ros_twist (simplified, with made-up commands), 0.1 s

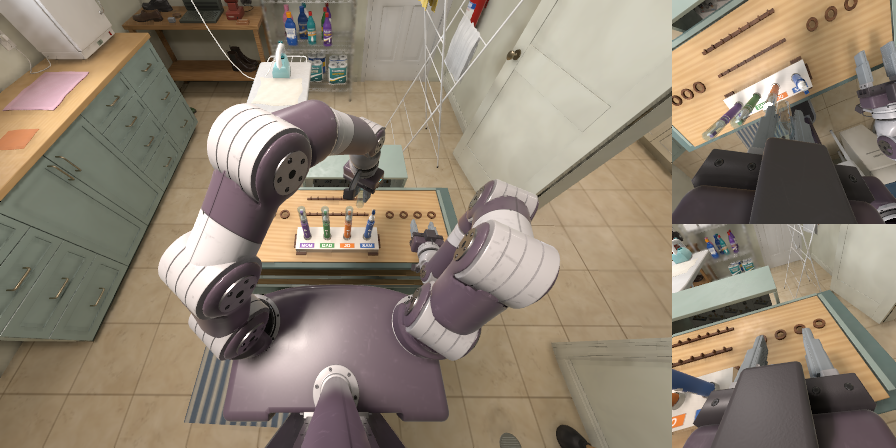R 403 -309 162, 92 -13 -38, -15 -99 -1, 52. L 416 -78 329, 10 -7 -99, -59 -81 -1, 25. Base. Head 0 60. Camera 8 -2 864, 50 0 -87, 0 -100 0

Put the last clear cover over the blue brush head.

right_twist: {linear: {x: 0.000, y: 0.000, z: 0.000}, angular: {x: 0.00, y: 0.00, z: 0.00}}
right_gripper: {position: 0.052}
left_twist: {linear: {x: -0.001, y: -0.150, z: -0.033}, angular: {x: 0.00, y: 0.06, z: -0.25}}
left_gripper: {position: 0.019}
cmd_vel: {linear: {x: 0.000, y: 0.000}, angular: {z: 0.00}}
head: {pan: 0.00, tilt: 0.00}
